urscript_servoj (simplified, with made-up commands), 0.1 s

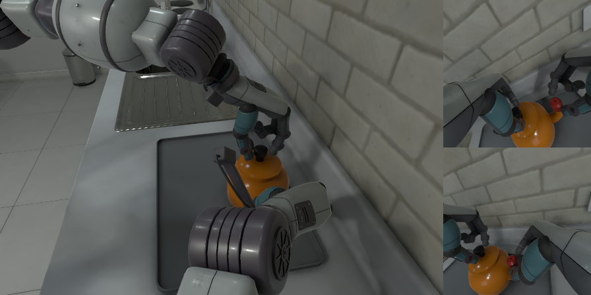R joints 124 32 -78 89 68 -48 83, 919 65 118, 6 70 -71, 100 -8 0, 19, tips 21 30 153, 23 86 154, 8 54 93. L joints -23 144 63 85 85 -59 54, 927 178 148, 3 0 -100, -100 -4 -3, 18, tips 21 -32 153, 24 -84 155, 9 -55 92. Torso joints 284. Camera 729 -252 520, 20 76 -62, 96 -26 -1
right: servoj([2.1604, 0.5657, -1.3679, 1.5602, 1.1855, -0.8428, 1.4472])
right: rq_move(214)
right: set_thumb([0.021, 0.030, 0.153])
right: set_index([0.023, 0.086, 0.154])
right: set_middle([0.008, 0.054, 0.093])
left: servoj([-0.4014, 2.5129, 1.1024, 1.4825, 1.4861, -1.0338, 0.9377])
left: rq_move(217)
left: set_thumb([0.021, -0.032, 0.153])
left: set_index([0.024, -0.084, 0.155])
left: set_middle([0.009, -0.055, 0.092])
set_torso([0.284])

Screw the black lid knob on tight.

right: servoj([2.1606, 0.5575, -1.3679, 1.5555, 1.1808, -0.8447, 1.4519])
right: rq_move(218)
right: set_thumb([0.022, 0.032, 0.152])
right: set_index([0.023, 0.085, 0.154])
right: set_middle([0.008, 0.055, 0.092])
left: servoj([-0.4017, 2.5078, 1.1016, 1.4802, 1.4881, -1.0320, 0.9301])
left: rq_move(215)
left: set_thumb([0.021, -0.031, 0.153])
left: set_index([0.023, -0.086, 0.155])
